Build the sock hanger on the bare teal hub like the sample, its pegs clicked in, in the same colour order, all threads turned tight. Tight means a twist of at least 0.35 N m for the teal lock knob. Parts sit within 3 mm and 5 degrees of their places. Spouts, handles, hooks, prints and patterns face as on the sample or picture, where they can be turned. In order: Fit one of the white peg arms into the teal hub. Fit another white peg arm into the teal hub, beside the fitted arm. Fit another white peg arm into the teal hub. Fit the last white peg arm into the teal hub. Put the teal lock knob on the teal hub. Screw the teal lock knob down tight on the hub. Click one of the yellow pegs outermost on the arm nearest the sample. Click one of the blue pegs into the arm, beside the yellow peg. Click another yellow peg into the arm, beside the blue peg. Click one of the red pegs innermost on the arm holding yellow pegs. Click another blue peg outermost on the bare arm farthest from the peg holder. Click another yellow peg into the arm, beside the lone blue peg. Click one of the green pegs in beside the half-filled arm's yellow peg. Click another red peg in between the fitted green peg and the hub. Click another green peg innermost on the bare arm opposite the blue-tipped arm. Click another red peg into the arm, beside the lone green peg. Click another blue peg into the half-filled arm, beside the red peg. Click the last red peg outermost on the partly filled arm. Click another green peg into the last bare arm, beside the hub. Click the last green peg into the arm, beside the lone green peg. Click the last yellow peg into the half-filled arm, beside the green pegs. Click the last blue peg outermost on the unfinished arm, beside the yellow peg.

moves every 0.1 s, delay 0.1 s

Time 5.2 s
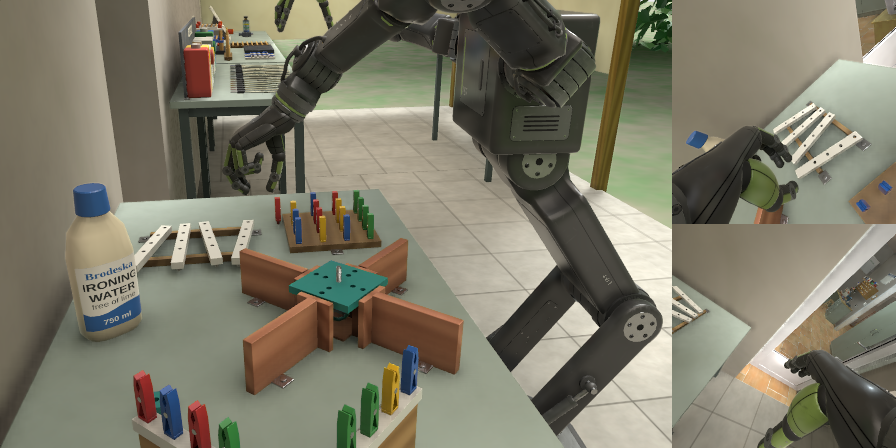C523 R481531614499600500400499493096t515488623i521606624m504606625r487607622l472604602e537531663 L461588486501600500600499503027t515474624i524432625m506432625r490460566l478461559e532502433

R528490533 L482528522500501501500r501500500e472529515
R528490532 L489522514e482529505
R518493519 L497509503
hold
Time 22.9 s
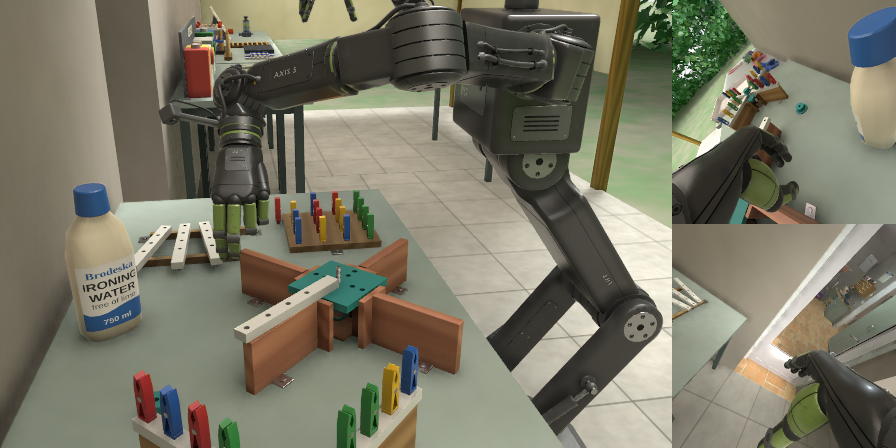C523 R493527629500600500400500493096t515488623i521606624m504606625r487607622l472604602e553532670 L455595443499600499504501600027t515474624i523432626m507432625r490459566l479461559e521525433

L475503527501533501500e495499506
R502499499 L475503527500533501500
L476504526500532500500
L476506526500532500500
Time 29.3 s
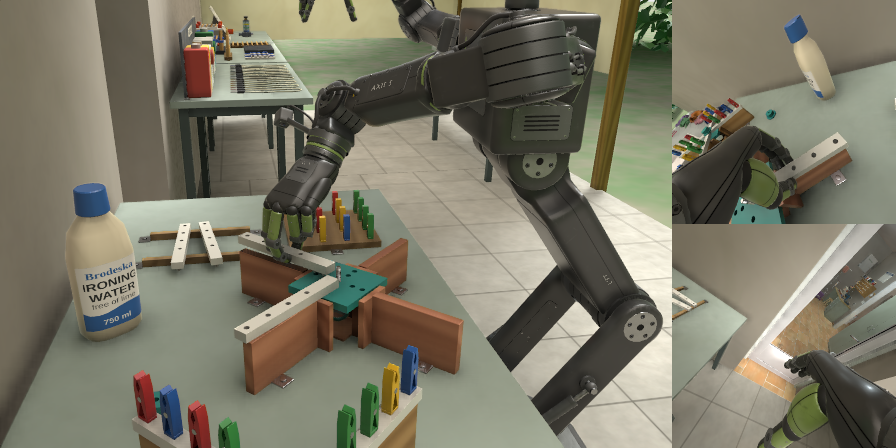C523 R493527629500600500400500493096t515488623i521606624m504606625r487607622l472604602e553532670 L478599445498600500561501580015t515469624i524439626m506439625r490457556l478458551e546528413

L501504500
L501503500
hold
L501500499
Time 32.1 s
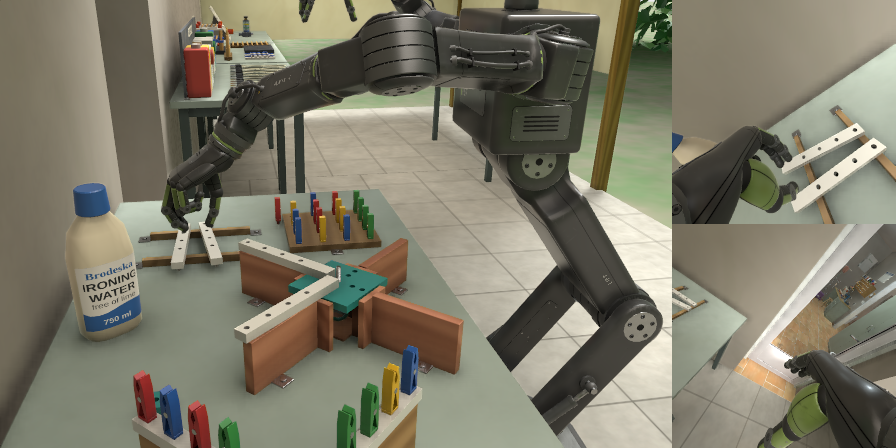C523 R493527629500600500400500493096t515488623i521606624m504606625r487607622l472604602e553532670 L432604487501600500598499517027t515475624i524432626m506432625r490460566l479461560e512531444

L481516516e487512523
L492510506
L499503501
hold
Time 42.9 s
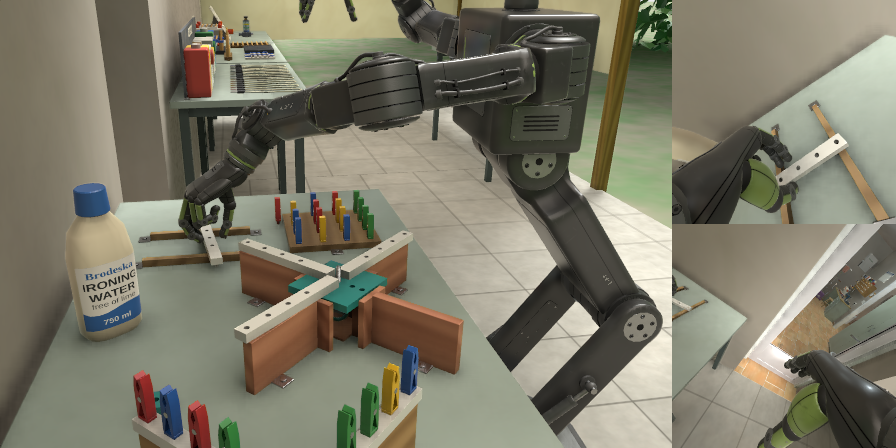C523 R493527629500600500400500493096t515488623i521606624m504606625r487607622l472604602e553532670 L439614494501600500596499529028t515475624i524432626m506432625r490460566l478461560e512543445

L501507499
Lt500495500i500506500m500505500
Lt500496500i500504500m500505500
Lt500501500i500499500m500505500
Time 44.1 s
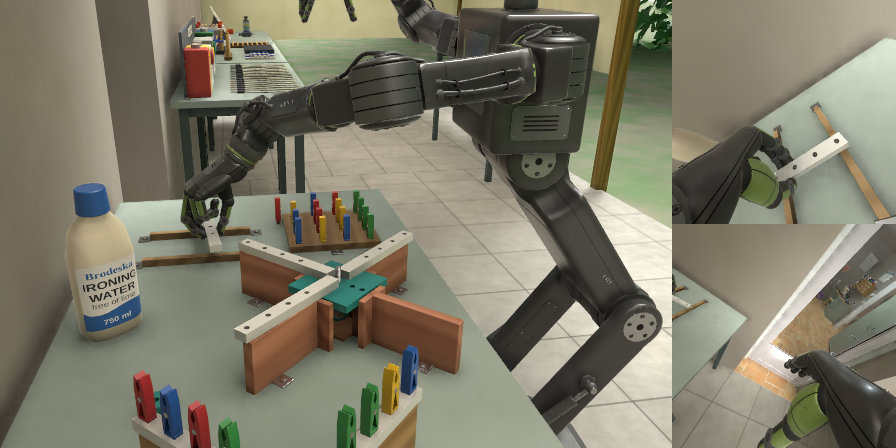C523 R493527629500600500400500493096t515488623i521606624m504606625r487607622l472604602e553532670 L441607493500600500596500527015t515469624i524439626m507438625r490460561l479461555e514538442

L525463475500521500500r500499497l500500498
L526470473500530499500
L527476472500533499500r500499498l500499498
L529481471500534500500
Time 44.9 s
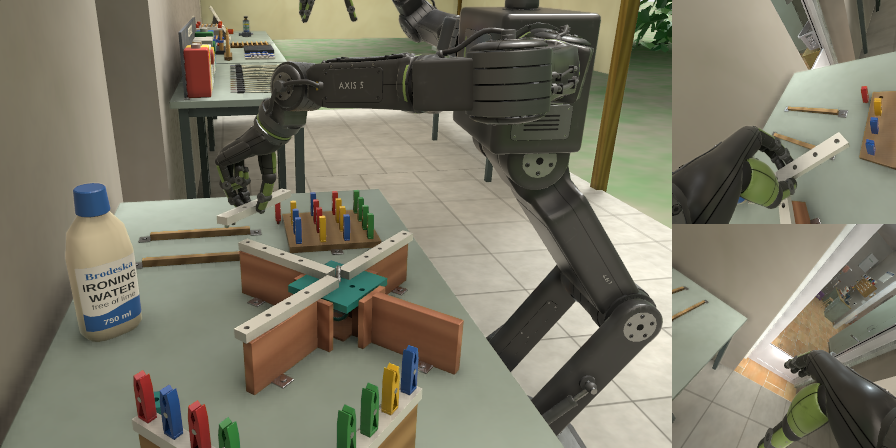C523 R493527629500600500400500493096t515488623i521606624m504606625r487607622l472604602e554532670 L465590468500600500581499441015t515469624i524439626m507438625r490458557l478459551e547534412

L531499468500533500500r499499499
L532499468500534499500
L533499467500535499500
L533499468500535499500
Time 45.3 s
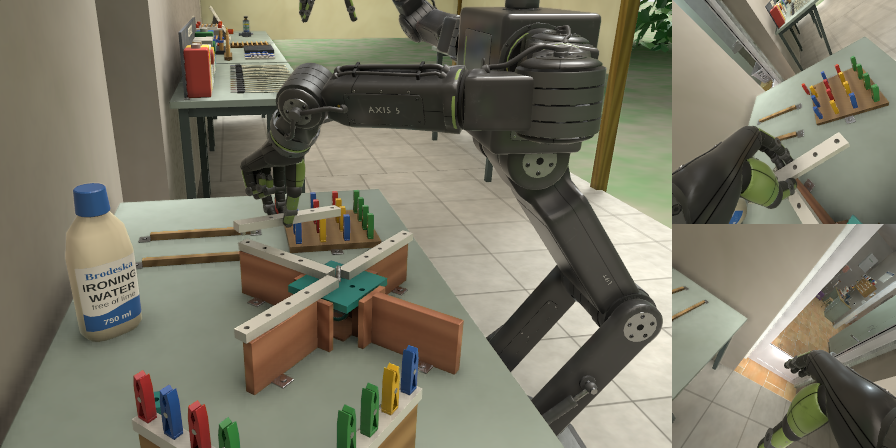C523 R493527629500600500400500493096t515488623i521606624m504606625r487607622l472604602e554532670 L478589454499600500542500409015t515469624i524439626m507438625r489458556l478459551e557537408

L533499467500535499500e507500499
Re498501499 L533499467500534498500e504497498
L533499468499534498500
L534499468499535499500
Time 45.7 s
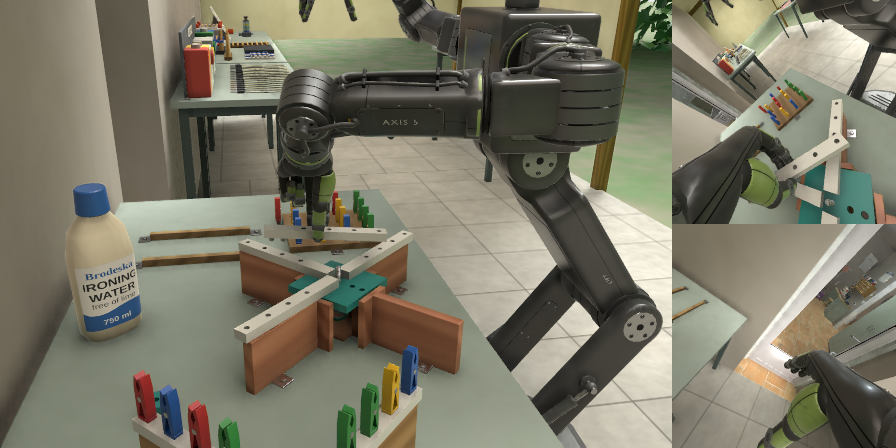C523 R493527629500600500400500493096t515488623i521606624m504606625r487607622l472604602e553532670 L492589440499600500492500400015t515469624i524439626m507438625r489458556l478459551e560537407

L534498467499535499500
L533499467499534498500
L533501467499529498500
L533503467499521498500
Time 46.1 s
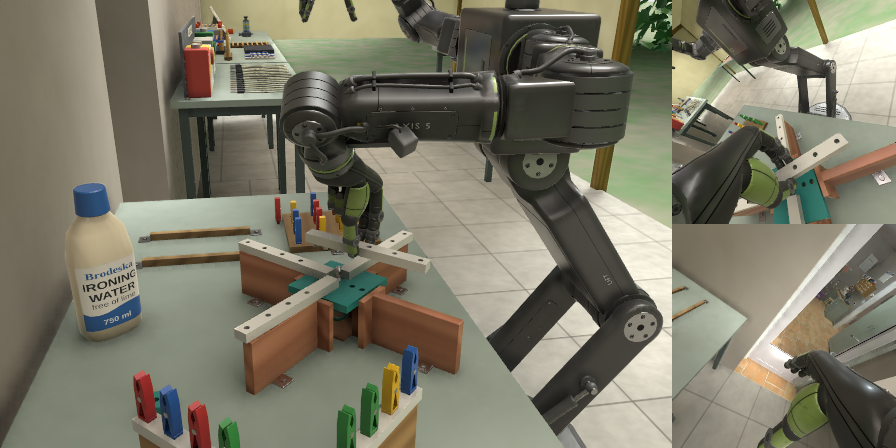C523 R493527629500600500400500493096t515488623i521606624m504606625r487607622l472604602e553532670 L506589426499600500446500416015t515469624i524439626m507438625r489458556l478459551e563537406

L526511475499512499500
L516520485
L508516493
L503506498
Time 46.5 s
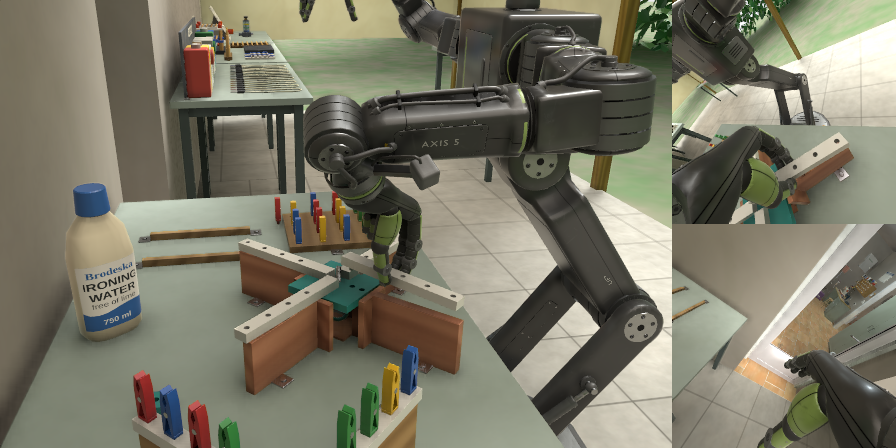C523 R493527628500600500400500493096t515488623i521606624m504606625r487607622l472604602e553532670 L514595418500600500437500422015t515469624i524439626m507438625r489458556l478459551e568539406

hold
hold
hold
Lt503486496i499508497m499506498r500499500
hold
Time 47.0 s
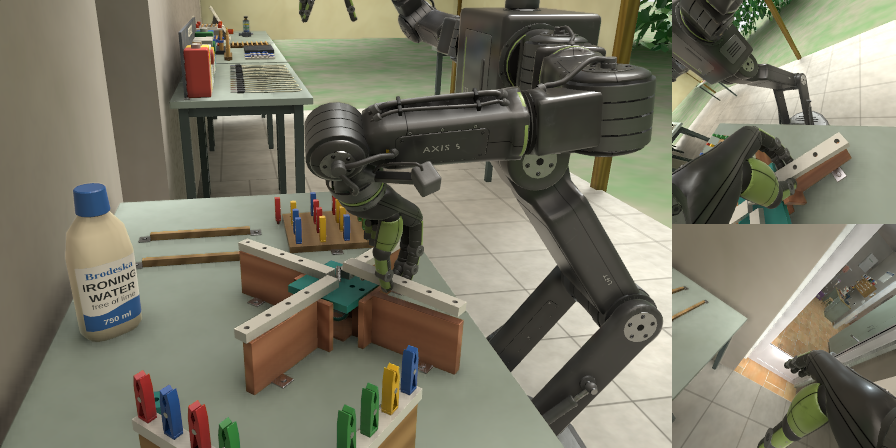C523 R493527629500600500400500493096t515488623i521606624m504606625r487607622l472604602e553532670 L514595418500600500437500422015t515469624i524439626m507438625r489458556l478459551e568539406

L500498502
hold
hold
hold
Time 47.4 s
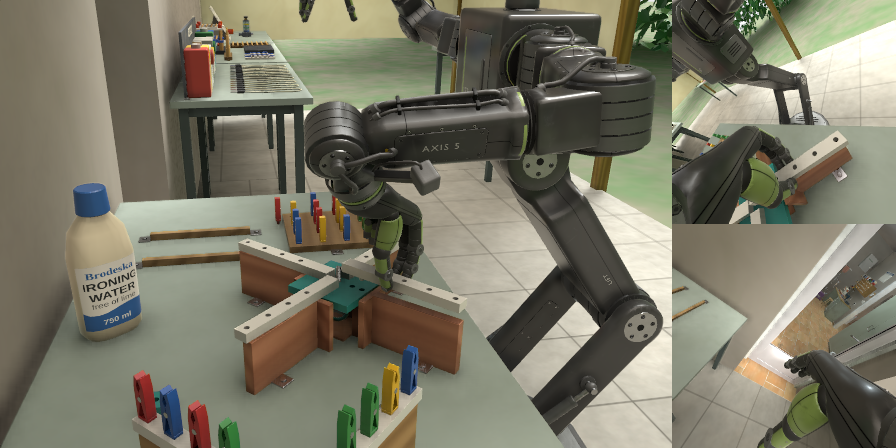C523 R493527629500600500400500493096t515488623i521606624m504606625r487607622l472604602e553532670 L514595418500600500437500422015t516469624i524439625m506439625r490457556l478459551e567539406

L500503501499501499500
L500507502499501498500
L500505502
hold
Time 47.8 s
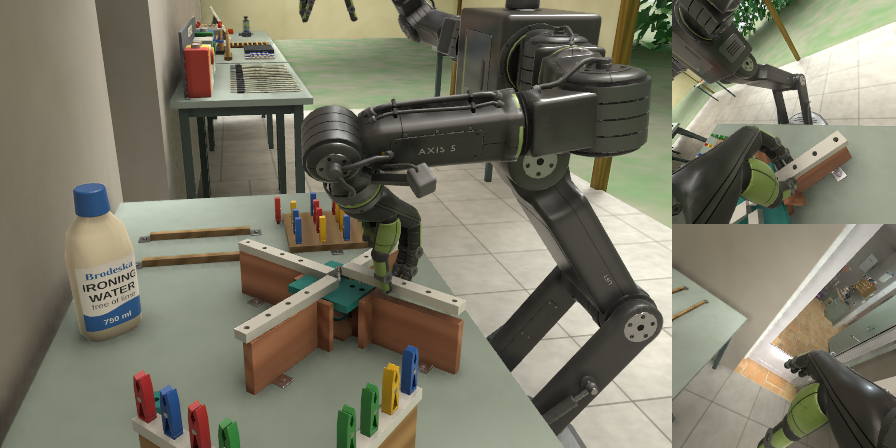C523 R493527629500600500400500493096t515488623i521606624m504606625r487607622l472604602e553532670 L513597418502600499437500423015t516469624i524439625m506439625r490457556l478459551e566539406

hold
L501499500
L501499500499500500500
L501500500
L501501500
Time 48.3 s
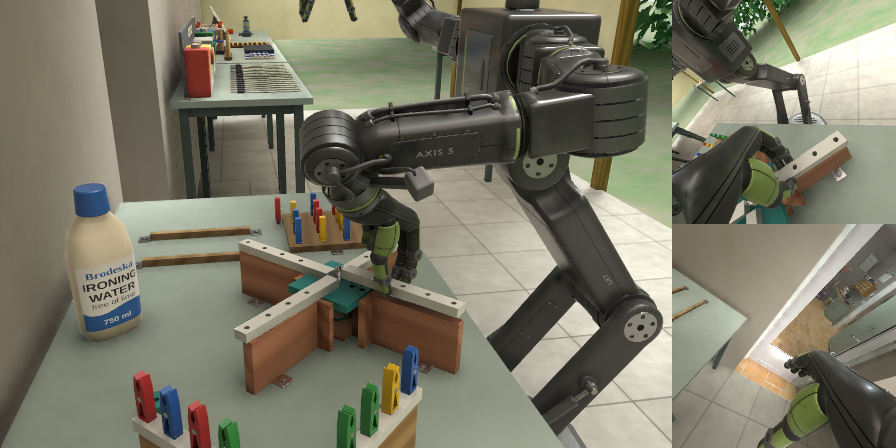C523 R493527629500600500400500493096t515488623i521606624m504606625r487607622l472604602e553532670 L513598418502600498437500423015t516469624i524439625m506439625r490457556l478459551e566539406

L501502500
L501503500
L501504500
L501504500
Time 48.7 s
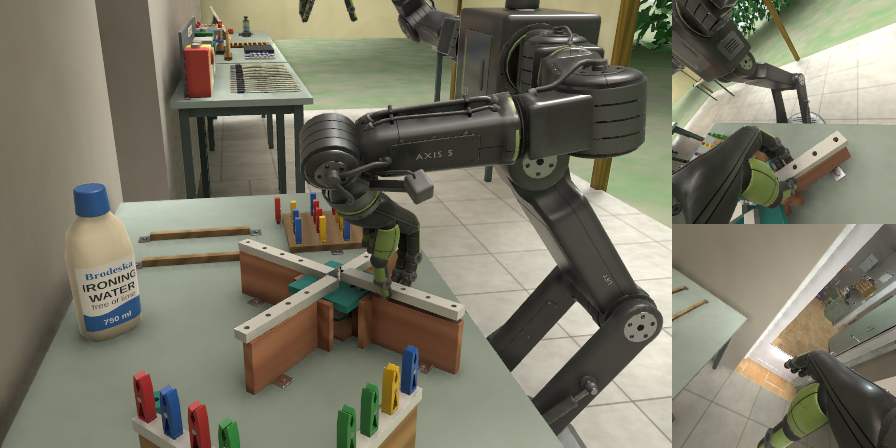C523 R493527629500600500400500493096t515488623i521606624m504606625r487607622l472604602e553532670 L513599418502600498437500423015t516469624i524439625m506439625r490457556l478459551e566540406

L501503500
L501503500
hold
hold
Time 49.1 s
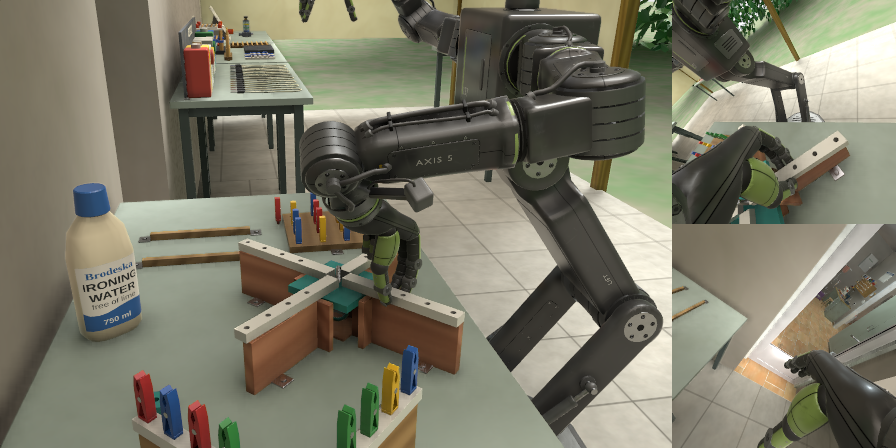C523 R493527629500600500400500493096t515488623i521606624m504606625r487607622l472604602e553532670 L513601418502600498437500423015t516469624i524439625m506439625r490457556l478459551e566540406

L501500501500499500500
Lt501489497i499506498m500504499
L501500500500499500500t500496499i500502499m500501499
Lt500501500i500499500m500499500
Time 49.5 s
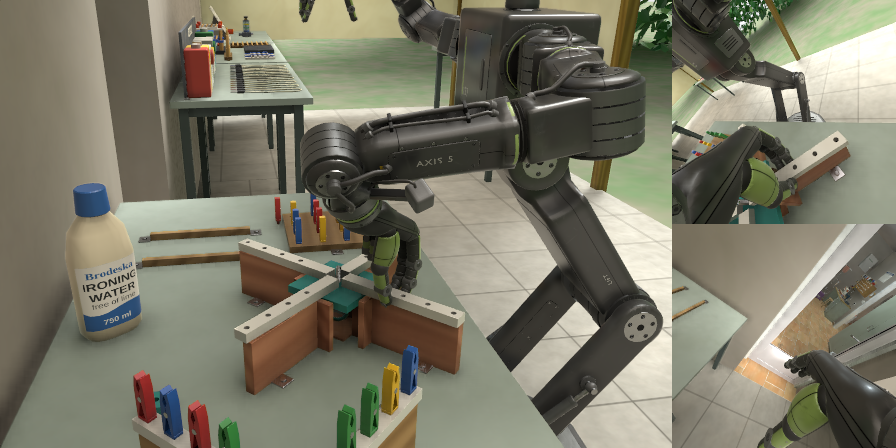C523 R493527629500600500400500493096t515488623i521606624m504606625r487607622l472604602e553532670 L514601418502600498437500422016t516469624i524439625m506439625r490457556l478459551e566540406

Lt500503500i500497500m500497500
Lt500505500i500495500m500495500
Li500494500m500494500r500502503l500501501
Lt500502500i499496500m500496500r500501503l501502505
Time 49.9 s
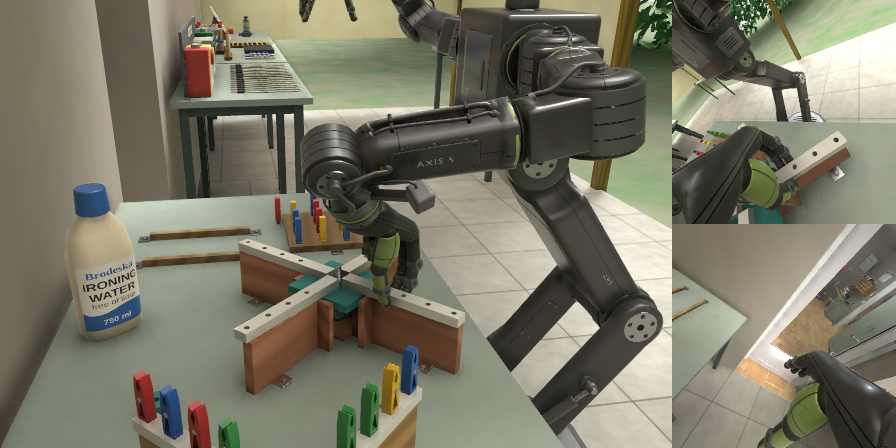C523 R493527629500600500400500493096t515488623i521606624m504606625r487607622l472604602e553532670 L514601418502600498438500422024t515474625i524435625m506435625r490457556l478459551e566540406

Lr500502507l501501504
L501497501
L501493501r500500503l500500502
L501488500t500506500i500494500m500494500r500500502
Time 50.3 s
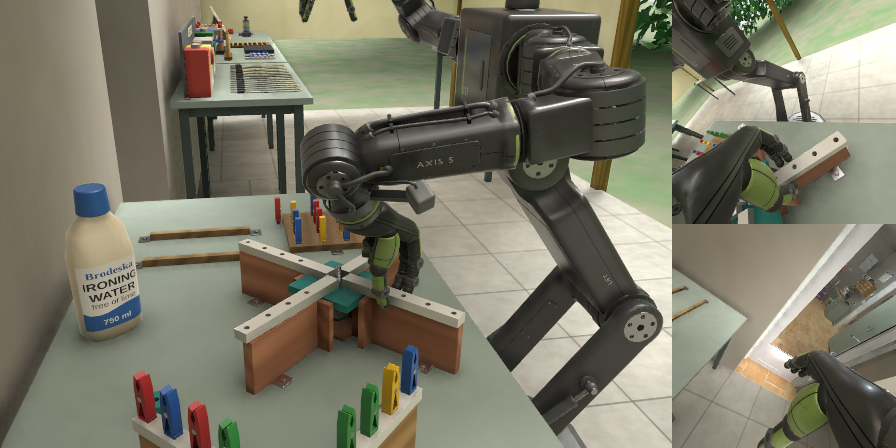C523 R493527629500600500400500493096t515488623i521606624m504606625r487607622l472604602e553532670 L514601418502600498438500422028t515475625i523432625m506432625r490460563l478460556e566540406

L501482500t500507500i500493500m500493500r500500502l500500502
L501480501
L501487501r500500502l501500502
L500495500
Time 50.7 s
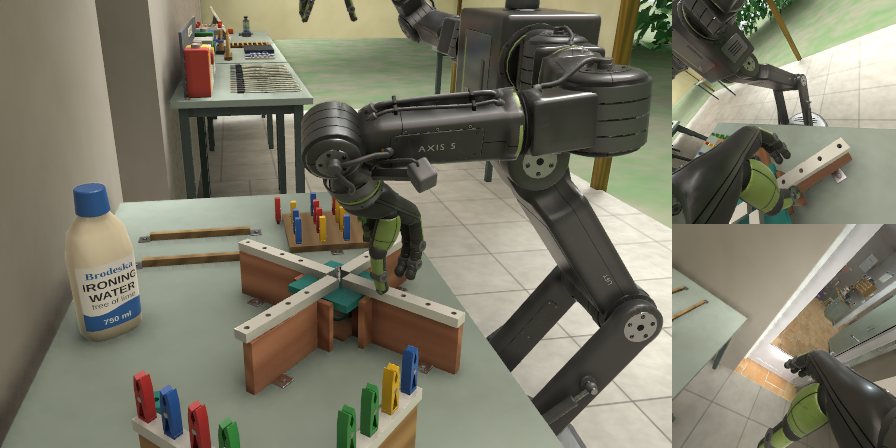C523 R493527629500600500400500493096t515488623i521606624m504606625r487607622l472604602e553532670 L514594418502600498438500422041t515481625i523425625m506425625r490459565l478460558e567539406

hold
Ll500501501
hold
L501499501t500503500i500495501m500504498
Lt499512501i497485502m499519487
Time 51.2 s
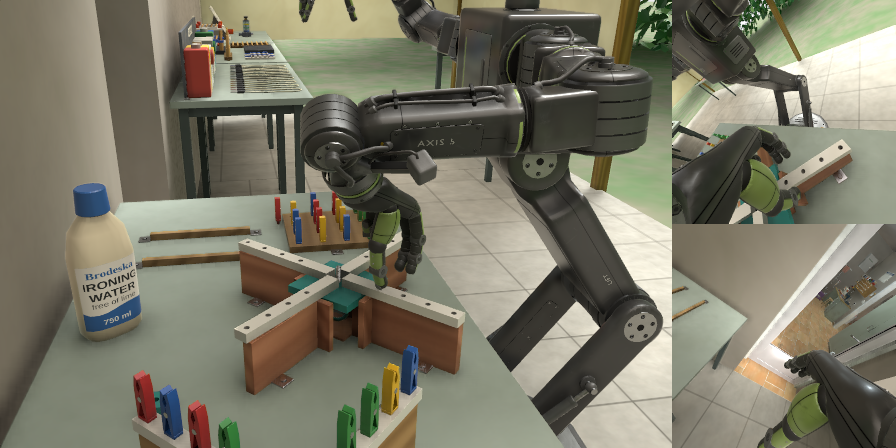C523 R493527628500600500400500493096t515488623i521606624m504606625r487607622l472604602e553532670 L513593418502600498438500422042t515482624i523425625m506425625r490459567l478461560e567539406

Lt500523500i495476500m499527471
Lt500526498i494477497m500524457
Lt500519498i494485497m501512469
Lm501504485
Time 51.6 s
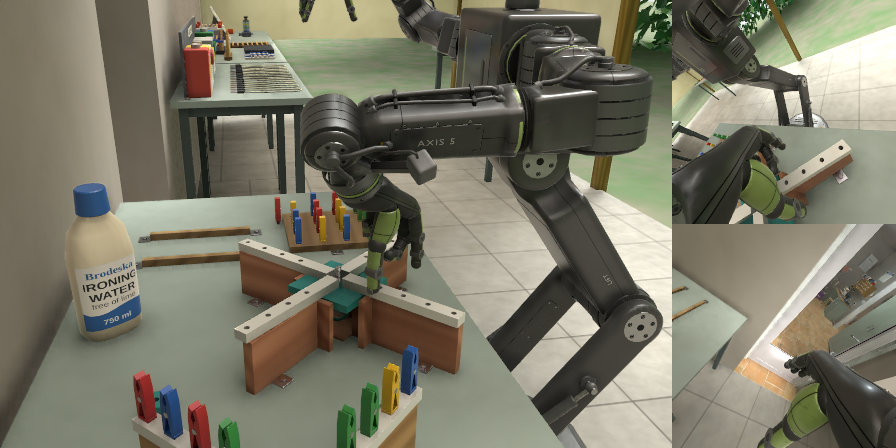C523 R493527629500600500400500493096t515488623i521606624m504606625r487607622l472604602e553532670 L513593418502600498438500422065t515507624i518398625m506455586r490459567l478461560e567539406

Lm500501494
Lm500500495
hold
L496498498t500485502i500515502
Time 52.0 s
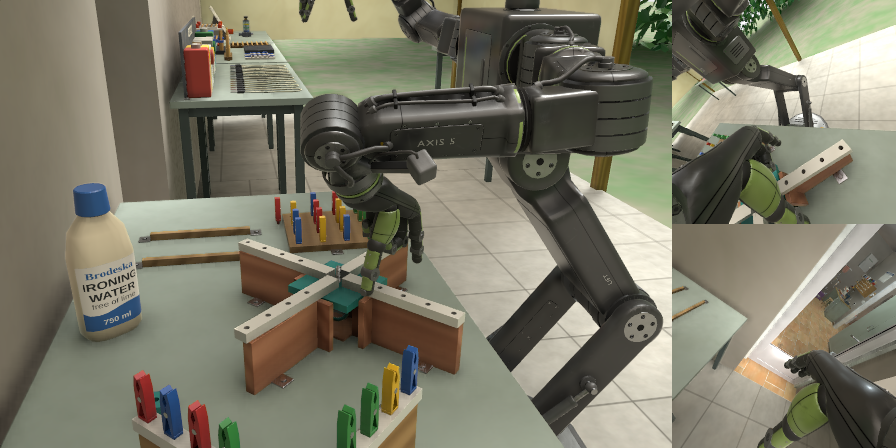C523 R493527629500600500400500493096t515488623i521606624m504606625r487607622l472604602e553532670 L513593418502600498438500422072t515512623i515394624m506457575r490459567l478461560e567539406

Re500501500 L483495492t500482502i500518502e481495504
L474494488500496500500t500484501i500515501
L473496488500486500500t500489500i500511500
L476499489500477500500t500488500i500511500
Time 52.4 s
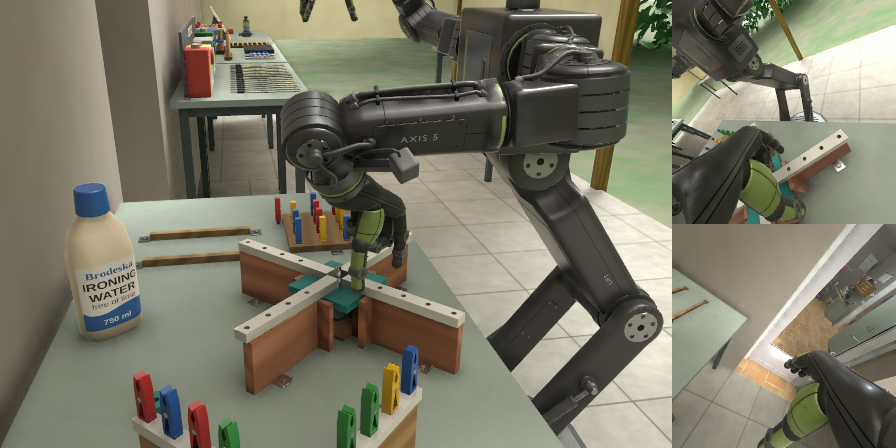C523 R493527629500600500400500493096t515488623i521606624m504606625r487607622l472604602e553532670 L505592415503600498442500419045t515494625i515413626m506457575r490459567l478461560e558538408

L478500489499471501500t500493500i500511500
L480500489499468501500t500495500i500503500m500500499r500500499l501500499
L480499489500466501500t500501500i500503500l501500500
L479500490500466501500t500497500
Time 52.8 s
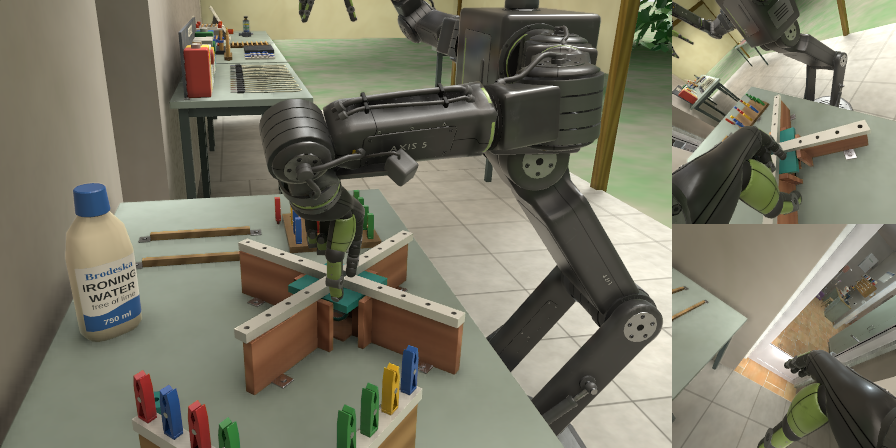C523 R493527628500600500400500493096t515488623i521606624m504606625r487607622l472604602e553532670 L495592410503600499484500401031t515485625i515423626m506457574r490460566l479461559e555539409

L479500490500467501500t500497500
L478500490500466501500i500504499e507498497
L479499490500466501500t501492499i501509499m500500499r500500498l500499498e509497497
L480499490499466501500t500499500i500499500m500500501r500501500l500499500e510499496
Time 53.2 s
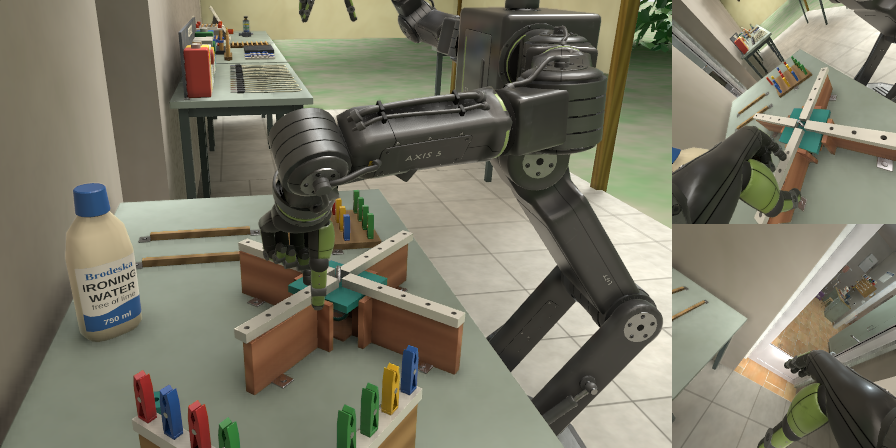C523 R493527628500600500400500493096t515488623i521606624m504606625r487607622l472604602e553532670 L485593405503600501535500406026t515483625i515426625m506457574r490460566l479461560e557538408

L479500490499466501500i500497500r500500501l500500501e511500497
L479500490499467501500r500500501e509499497
L479499490499467501500t500501500e508499499
L478499491499466502500e507499499
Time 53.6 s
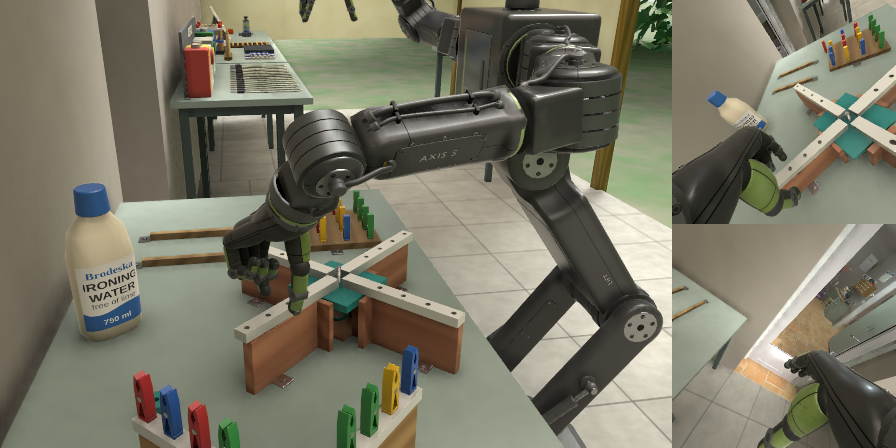C523 R493527628500600500400500493096t515488623i521606624m504606625r487607622l472604602e553532670 L477593401503600501572499431026t515481625i515425625m506457574r490460566l479461560e560538407

L479499491499466502500e504498499
L479499491500466501500e500496501
L479499491500467501500
L479500491499466501500
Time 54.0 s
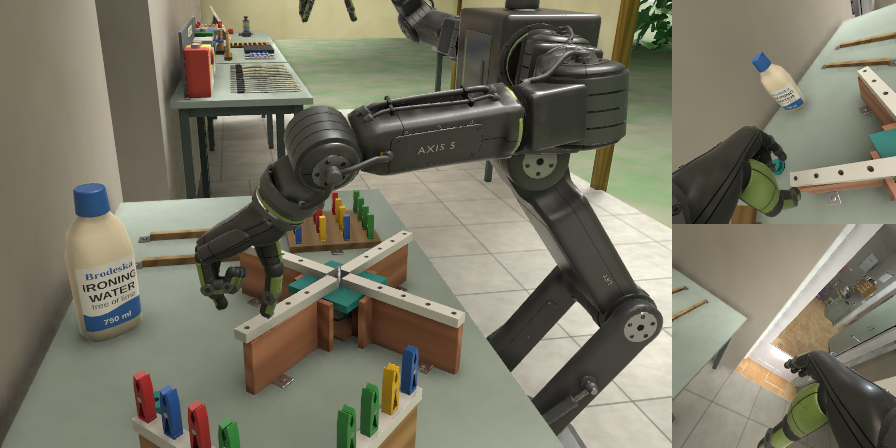C523 R493527628500600500400500493096t515488623i521606624m504606625r487607622l472604602e553532670 L465594396501600502598500482026t515482624i515425625m506457574r490460566l479461560e560537407

L479502491499466500500
L479503491499467500500
L480506491499466500500
L481510491499466500500e471495512
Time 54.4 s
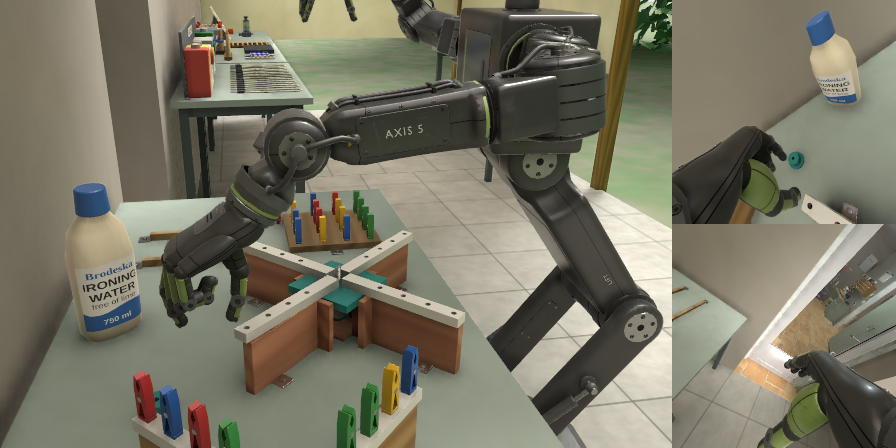C523 R493527628500600500400500493096t515488623i521606624m504606625r487607622l472604602e553532670 L456595392500600501595499532026t515482624i515425625m506457574r490460566l479461560e552535410

L483513492500465500500e468497515
L485515493500467501500e466500517
L486520494499470500500e464506521
L487522494499477500500
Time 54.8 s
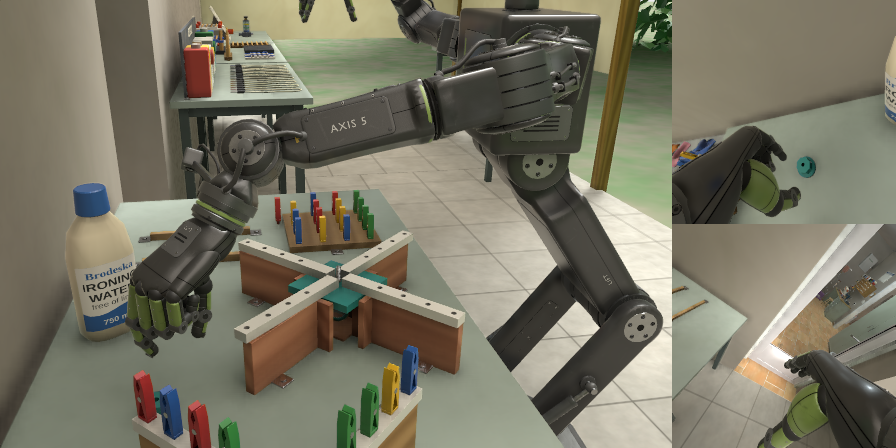C523 R493527629500600500400500493096t515488623i521606624m504606625r487607622l472604602e553532670 L449601389500600501571499570026t515482624i515425625m506457575r490460566l479461560e541535415

L489525495500488500500
L493522496
L498512498
L500502500499500500500
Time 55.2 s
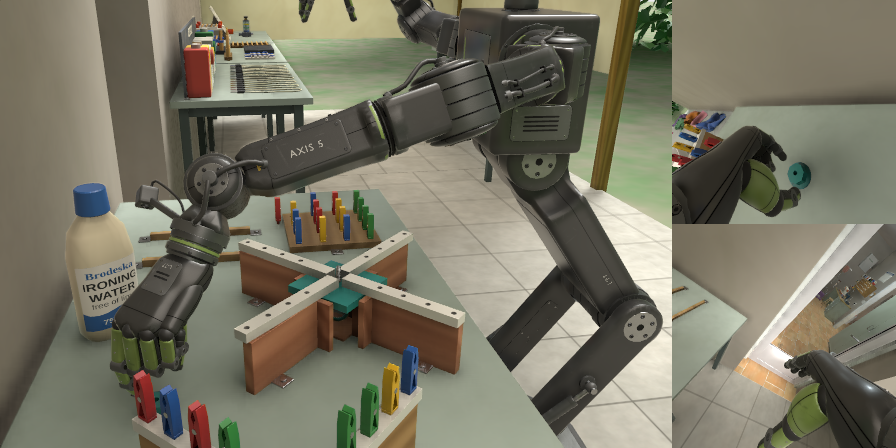C523 R493527629500600500400500493096t515488623i521606624m504606625r487607622l472604602e553532670 L443612386500600501555499584026t515482624i515425625m506457575r490460566l479461560e530542423

L501498501
hold
L501501500
L500507499500501500500
